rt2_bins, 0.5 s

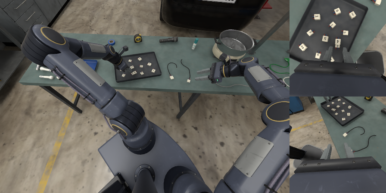R 543 162 167, -30 68 -67, 91 42 2, 41. L 308 548 79, 48 -8 -88, -17 -98 -1, 34. Camera 16 51 717, 31 35 -88, 75 -67 0

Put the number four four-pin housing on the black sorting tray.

0 128 128 128 128 128 128 160 120 129 161 128 128 128 117
